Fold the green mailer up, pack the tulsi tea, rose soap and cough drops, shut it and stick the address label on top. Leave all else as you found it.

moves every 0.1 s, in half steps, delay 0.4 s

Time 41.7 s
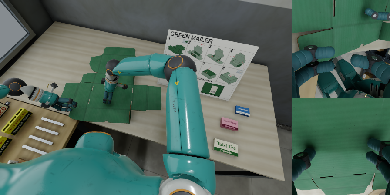C562 R446669347469595498495496400081t500450646i512548646m488548647e522579318 L408657320566575496574433496022t500522629i512483630m488483630e323578276

L541508495500500510500
L548516496499500522500
L550522497500500530500
L547526500502500531500
Ri500491502 L542530501503498532500
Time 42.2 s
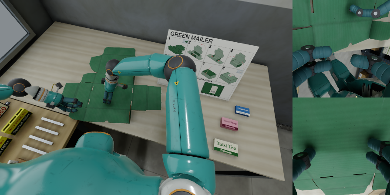C562 R446669347469595498495496400081t500450645i512548646m488548647e522579318 L417655319568573496573431496025t500522629i512479631m488479630e325578280

Rt500502501 L538536503503498532500
L533540502502498531500
Ri500491501 L528542503500498530500
L518534503500498523500e555516543
L509522502502500514500
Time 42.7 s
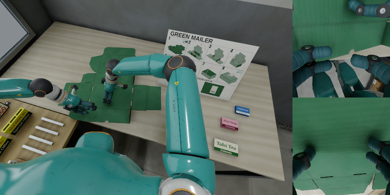C562 R446669347469595497495495400081t500450645i512549647m488548647e522579318 L430661317548588497587452494025t500522629i512479631m488479630e336583297

L503512502
Ri500490501 L500508500499500502500
Rt500503501
hold
hold
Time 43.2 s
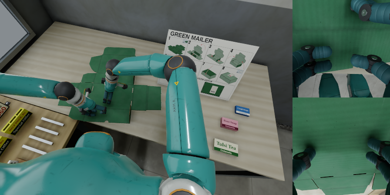C562 R446669347469595497495496400081t500450646i512549647m488548647e522579318 L436670318527596499596473494026t500522629i512479631m488479630e350588310

Rt500503500
hold
L499502504
Rt500504500
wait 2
L483476502
L464454505500500503500
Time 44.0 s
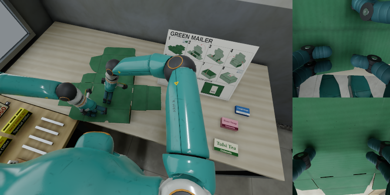C562 R446669347469595498495496400081t500450645i512549646m488548647e522579318 L436671317526597498596474495026t500522629i512479631m488479630e351589310

Ri500489501 L434462511501500506500
Rt500504501 L410484513500500507500
L398494514500500510500
L396496515500500510500
L398496514500500510500e457464443
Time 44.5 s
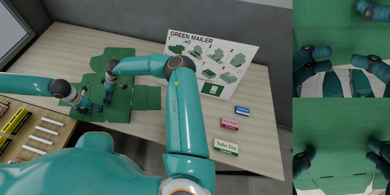C562 R446669347469595497495496400080t500451645i512549646m488548647e522579318 L431664318525597499597475494026t500522629i512479631m488479630e347585308

Ri500489501 L403504513498500509500e464468448
L437530511499500502500
L472554507499500494500
L492542507500500493500
L499516504
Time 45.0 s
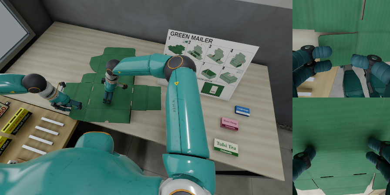C562 R446669347469595498495496400081t500450646i512549646m488548647e522579318 L403662321516599500599484494026t500522629i512479631m488479630e333575293

hold
hold
Ri500488502
Rt500505501 L500502503498500499500
L503508500498500486500
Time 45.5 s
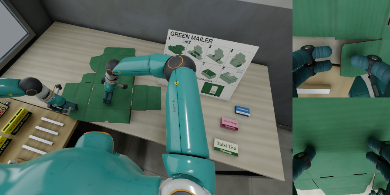C562 R446669347469595498495496400081t500450646i512549646m488548647e522579318 L397670322519598499598481494026t500522629i512479631m488479630e330576289

Rt500505500i500488501 L504514498498500473500
L506512499497498470500
Ri500487501 L509506502499498472500
L515500504499500474500
L520498503498500476500
L524492501499500474500
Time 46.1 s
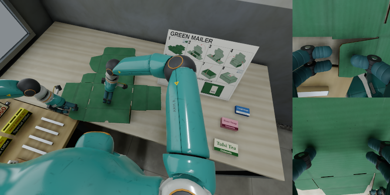C562 R446669347469595498495496400080t500451646i512549647m488548647e522579318 L398671322529596498596471495026t500522629i512479631m488479630e329577286

L526486499499500472500
L523472500498500473500
L524458498498500476500
L529454494500502480500
Ri500487501 L537458490499502484500
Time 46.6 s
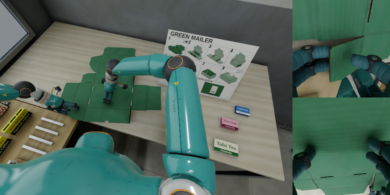C562 R446669347469595497495495400080t500451645i512549647m488548647e522579318 L403671322551586498586449496026t500522629i512479631m488479630e326579282

L547466490499500492500
Ri500487500 L557476490500500500500e512494524
L562492491500500513500e525494546
Ri500486500 L561504495499500524500e538494566
L554516498499500532500
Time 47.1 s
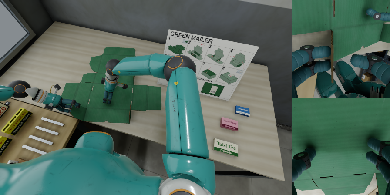C562 R446669347469595497495495400080t500451645i512549647m488548647e522579318 L411660320567574497574433496026t500522629i512479631m488479631e325578279

R501526498t500506501 L547524500501498533500
L542532501502498531500
Ri500486501 L536540502502498531500i500501499
L530542503502498531500
L523540502501500528500i500501500
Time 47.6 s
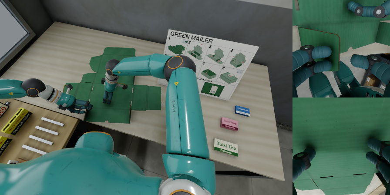C562 R446669347469595498495496400081t500450645i512548646m488548647e522579318 L427658318556583496583444496026t500522629i512479631m488479631e333577293

L515530504501500518500
L506520505501498508500i500500501
Rt500506500i500485501 L500510503500500503500
hold
Li500499500
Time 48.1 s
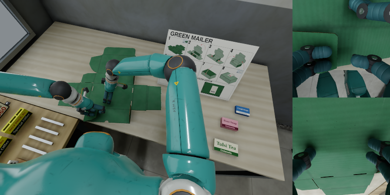C562 R446669347469595498495496400080t500451646i512549646m488548647e522579318 L436668317530595498595470495026t500522629i512479630m488479630e350583310

hold
L496498502
Ri500484501 L477474500499500504500
L456448499500500510500
L440454497500500510500e464448471
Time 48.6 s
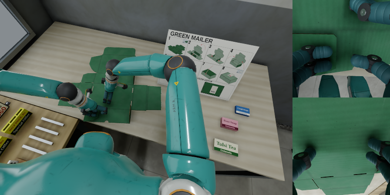C562 R446669347469595498495496400080t500451645i512549646m488548647e522579318 L437671318526597499596474495025t500522629i512480630m488479630e353585312

L433474493498500509500
L442494477490500510500
L459506457483500510500
L477512443477502510500
Ri500483502 L491512441474502511500
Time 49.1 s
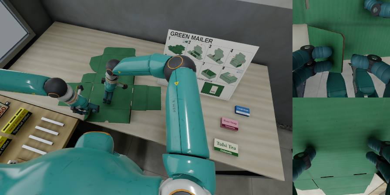C562 R446669347469595498495496400080t500451645i512549646m488548647e522579318 L426662317520598499598480495026t500522629i512479630m488479630e347577308

Rt500506501 L511514456477500508500
Ri500483501 L527510478482500504500
L524492508490500500500
L512470534501500496500
L505462546506498492500e493470492
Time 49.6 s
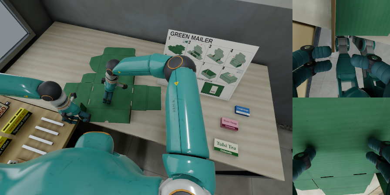C562 R446669347469595497495496400080t500451645i512549647m488548647e522579318 L419663303511598482599489497026t500522629i512479630m488479630e344575305

L505464551507498490500
L507466558512498487500
Ri500484500 L507472568516498485500
Rt500507500 L507482575516498485500
Ri500489500 L507492575515500486500
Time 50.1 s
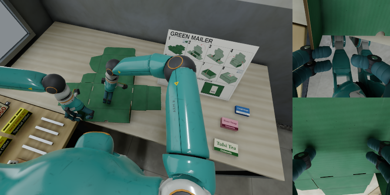C562 R446669347469595497495495400080t500451646i512548647m488548647e522579318 L423658308514597479599486498026t500522629i512479630m488479630e347574308

L505506571515500486500i500498502
Ri500491501 L502516564515500486500
Ri500492501 L500522550508500489500i500496504
Rt500505500i500492501 L500526537503500492500i500494504
Ri500493501 L498520526500500493500i500492505
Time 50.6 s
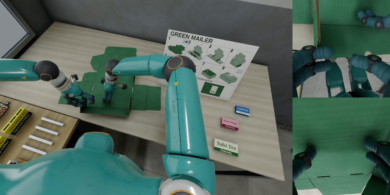C562 R445669347469595498494496400077t500451646i512543646m488548647e522579318 L426651325525596493597474497025t500522629i512482628m488479630e344571305

Ri500494502 L496508515i500490506
Rt500504500 L494482498498500499500i500490506e496482495
Ri500495502 L489460494499500504500i500491505
Rt500503500i500495502 L477466530
Ri500496502 L465490574i500500499
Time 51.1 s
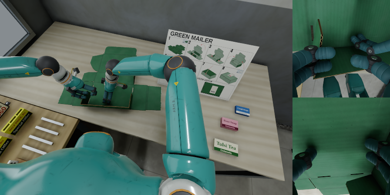C562 R445669347469595498494496400077t500452645i512544646m488548647e522579318 L426653335532595499595468496023t500522629i512483629m488479630e344574305

Rt500502501i500497502 L454512595499502502500i500504497
Ri500498502 L450526600499502504500
Rt500501500i500498501 L447538598501500508500i500503498
Ri500499501 L444548595502498511500i500502499
Rt500500499 L443552597500498513500
